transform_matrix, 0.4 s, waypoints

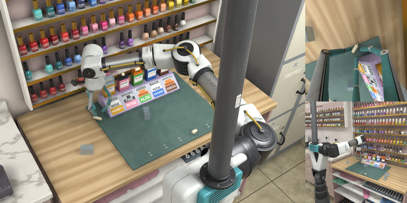R 715 -41 56, 1 0 -100, 57 -82 1, 31, tips 0 -22 199, 19 11 199, -19 11 199. Base. Camera -329 477 1192, 58 -45 -68, -59 -81 4
matrix: 0.819 0.573 0.005 0.715 0.573 -0.819 -0.004 -0.041 0.002 0.007 -1.000 0.056; gripper: 0.031; thumb: 0.000 -0.022 0.199; index: 0.019 0.011 0.199; middle: -0.019 0.011 0.199
base: 0.000 0.000 0.000

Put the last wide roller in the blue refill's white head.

matrix: 0.824 0.567 0.009 0.714 0.567 -0.824 0.004 -0.041 0.010 0.002 -1.000 0.020; gripper: 0.032; thumb: 0.000 -0.021 0.199; index: 0.018 0.010 0.199; middle: -0.018 0.011 0.199
